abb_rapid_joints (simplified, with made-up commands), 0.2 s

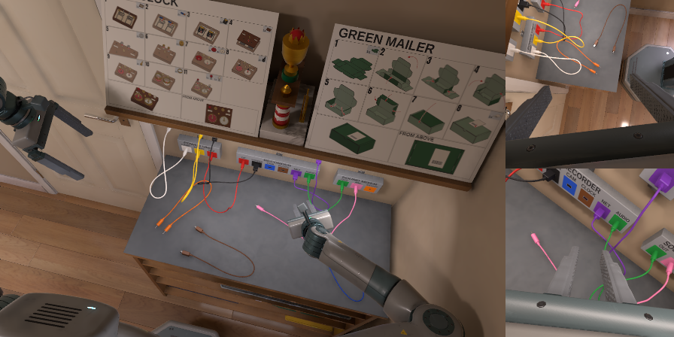R joints 94 69 -119 122 26 -41 56, 641 -351 188, 72 16 -67, 41 -88 23, 35. L joints 118 65 -89 114 121 -85 -19, 504 271 489, 12 -41 -90, -96 -29 0, 128. Torso joints 766. Base. Camera 81 -250 1285, 52 8 -85, 21 -98 4
T_ROB_R: MoveAbsJ [93.8,69.1,-119.0,122.4,26.5,-41.0,56.2], v10, fine, tool0;
T_ROB_R: g_MoveTo 35.2;
T_ROB_L: MoveAbsJ [118.3,64.6,-88.7,114.3,121.1,-84.7,-18.7], v10, fine, tool0;
T_ROB_L: g_MoveTo 127.6;
Set_torso [765.9];
Set_base [0.0,0.0,0.0];

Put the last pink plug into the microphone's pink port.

T_ROB_R: MoveAbsJ [87.4,64.7,-116.8,119.2,23.4,-31.5,57.7], v300, fine, tool0;
T_ROB_L: g_MoveTo 128.0;
Set_base [-0.1,0.1,0.0];
